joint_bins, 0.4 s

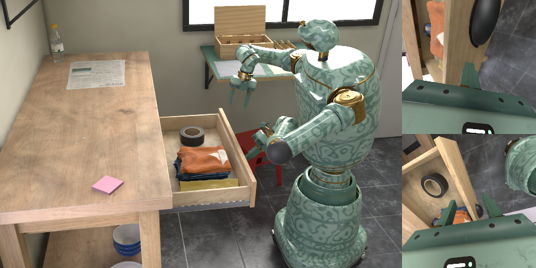R joints 96 54 -70 138 -137 119 137, 419 -186 913, 21 7 -97, -97 10 -21, 60. L joints 86 22 -112 136 68 -140 79, 432 80 787, 76 3 -65, -65 0 -76, 0. Torso joints 199. Base. Camera 856 1519 1737, -14 -86 -49, -99 15 1

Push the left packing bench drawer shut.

128 128 128 128 128 128 128 139 131 130 120 120 103 144 117 0 128 128 128 128
